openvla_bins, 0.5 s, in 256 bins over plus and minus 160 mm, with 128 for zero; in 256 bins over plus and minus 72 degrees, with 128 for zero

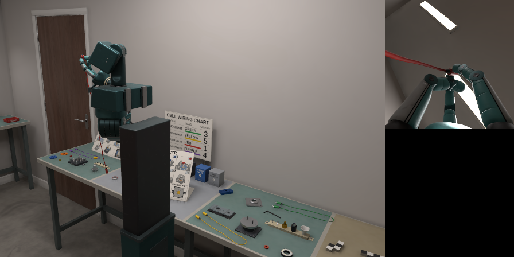R -547 -343 1555, -69 -71 -14, 42 -25 -87, 17, tips 0 22 125, 13 8 156, -11 6 153. Base. Camera 1805, 3 -96 -28

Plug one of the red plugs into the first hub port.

127 128 128 128 128 128 3 128 128 128 128 128 128 128 128 128 154 128 125
